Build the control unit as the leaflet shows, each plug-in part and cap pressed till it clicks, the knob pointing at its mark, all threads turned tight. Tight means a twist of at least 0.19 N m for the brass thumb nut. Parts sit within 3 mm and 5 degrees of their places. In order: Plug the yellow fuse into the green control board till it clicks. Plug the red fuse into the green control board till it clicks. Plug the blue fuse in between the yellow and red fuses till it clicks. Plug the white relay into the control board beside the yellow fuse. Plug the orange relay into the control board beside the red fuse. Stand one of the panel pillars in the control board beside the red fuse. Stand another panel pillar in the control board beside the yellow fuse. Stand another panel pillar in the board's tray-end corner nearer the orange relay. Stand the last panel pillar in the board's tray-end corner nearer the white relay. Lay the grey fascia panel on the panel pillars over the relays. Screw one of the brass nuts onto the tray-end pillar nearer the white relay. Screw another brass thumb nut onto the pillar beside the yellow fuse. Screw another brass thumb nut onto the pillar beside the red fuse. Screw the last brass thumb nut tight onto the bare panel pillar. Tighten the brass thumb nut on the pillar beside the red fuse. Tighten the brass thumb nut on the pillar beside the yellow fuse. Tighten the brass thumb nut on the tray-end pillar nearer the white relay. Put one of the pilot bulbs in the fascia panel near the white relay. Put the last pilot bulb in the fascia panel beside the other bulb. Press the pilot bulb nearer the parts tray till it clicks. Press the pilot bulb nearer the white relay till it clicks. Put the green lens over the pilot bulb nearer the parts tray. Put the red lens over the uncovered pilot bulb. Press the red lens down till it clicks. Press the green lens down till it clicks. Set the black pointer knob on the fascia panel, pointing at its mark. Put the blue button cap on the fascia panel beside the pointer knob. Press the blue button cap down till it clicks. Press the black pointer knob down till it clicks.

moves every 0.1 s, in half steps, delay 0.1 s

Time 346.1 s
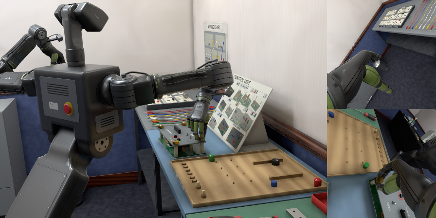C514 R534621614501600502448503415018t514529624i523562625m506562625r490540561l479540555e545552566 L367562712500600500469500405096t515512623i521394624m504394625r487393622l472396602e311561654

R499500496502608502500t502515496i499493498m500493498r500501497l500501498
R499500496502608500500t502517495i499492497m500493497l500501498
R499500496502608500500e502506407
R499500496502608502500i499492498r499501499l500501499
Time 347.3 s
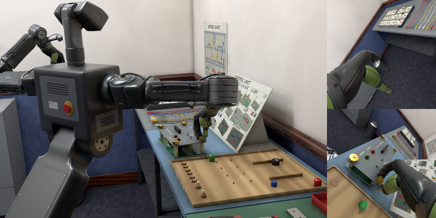C514 R534620614501600502466499594018t513530624i524562625m507563625r490542556l478542551e541555518 L367562712500600500469500405096t515512623i521394624m504394625r487393622l472396602e311561654

R498502498500568500500
R498502498500568500500
R498500498500572500500t505516496i498492497m499492497r500501499
R498500498500576498500
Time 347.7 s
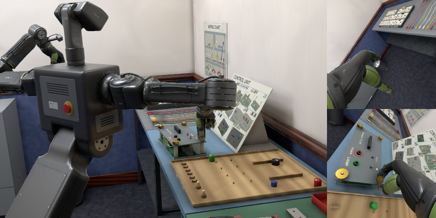C514 R533620614500600502516498599018t513530624i524562625m507563625r490542556l478542551e539557515 L367562712500600500469500405096t515512623i521394624m504394625r487393622l472396602e311561654

R500500500500580498500
R500498500500588500500
R500498500500598500500
R500498500500604498500t503514495i498489496
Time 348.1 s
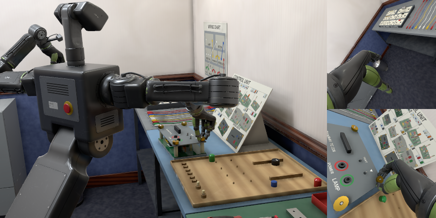C514 R533621614499600503569499573017t515531624i524563625m506563625r490543556l478542551e543556523 L367562712500600500469500405096t515512623i521394624m504394625r487393622l472396602e311561654

R500498500498606498500e521498629
R502496500498608500500
R502496500498606500500t501515496i499490497m500494498e502502609 Le500498500
R500496500498592498500e497488589
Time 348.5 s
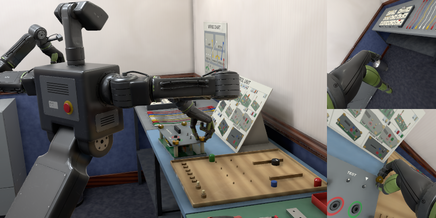C514 R533621614499600503600501503018t516529624i523563625m506561624r490543556l478542551e547557548 L367562712500600500469500405096t515512623i521394624m504394625r487393622l472396602e311560654

R500494500498572498500e491472570
R502494498500542500500e492472539
R502494498500516500500
hold
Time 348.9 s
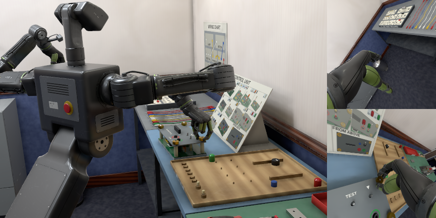C514 R533621614500600502588501452018t515529624i524562625m506562625r490543556l478542551e546553562 L367562712500600499469499405096t515512623i521394624m504394625r487393622l472396602e311561654

R500496498
Rt502513496i499493498m500495498
Rt501505499i499497499m500498499
Rt500499500i500501500m500501500
Rt500497500i500503500m500503500
Rt500495500i500505500m500505500
